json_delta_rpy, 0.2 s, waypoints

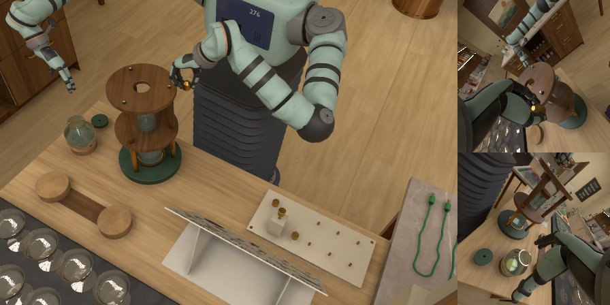R 434 -430 232, 0 0 -100, 21 98 0, 81, tips 9 -12 102, 18 91 103, 4 93 105. L 355 -15 382, 0 1 -100, -27 96 1, 15, tips 14 -24 105, 18 -53 105, 2 -51 104. Base. Camera 1005 438 1115, -56 -26 -79, -51 85 8

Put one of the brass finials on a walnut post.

{"right": {"position": {"x": 0.1, "y": 0.2, "z": 0.0}, "thumb": {"thumb_x": -0.1, "thumb_y": -0.1, "thumb_z": 0.3}, "index": {"index_x": 0.0, "index_y": -0.6, "index_z": 0.6}, "middle": {"middle_x": 0.0, "middle_y": -0.2, "middle_z": 0.0}}, "left": {"position": {"x": 3.4, "y": -43.6, "z": 7.5}, "rotation": {"roll": -0.6, "pitch": -0.2, "yaw": 1.5}, "grip": 0.00, "thumb": {"thumb_x": 0.0, "thumb_y": -8.0, "thumb_z": -2.0}, "index": {"index_x": -0.3, "index_y": 4.1, "index_z": -1.2}, "middle": {"middle_x": 0.4, "middle_y": 3.0, "middle_z": -1.3}}}
